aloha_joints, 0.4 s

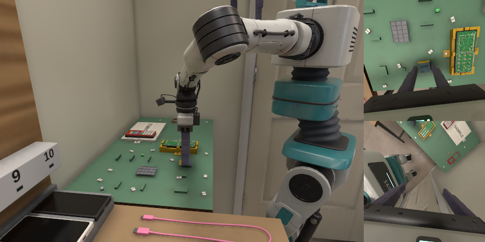R joints 153 7 -106 76 151 -108 0, 313 -27 504, -4 -11 -99, 92 -40 1, 128. L joints 98 84 -126 125 -106 68 -101, 312 374 30, 0 0 -100, 58 -82 0, 48. Torso joints 389. Base. Camera -126 938 388, 60 -74 -30, -78 -63 0
[1.719, 1.470, -2.191, 2.177, -1.844, 1.180, -1.769, 0.37, 2.667, 0.126, -1.845, 1.334, 2.630, -1.879, -0.008, 1.00, 0.389, 0.000, 0.000, 0.000]

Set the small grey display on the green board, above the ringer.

[1.700, 1.455, -2.199, 2.161, -1.855, 1.154, -1.772, 0.37, 2.667, 0.126, -1.845, 1.334, 2.630, -1.879, -0.008, 1.00, 0.389, 0.000, 0.000, 0.000]
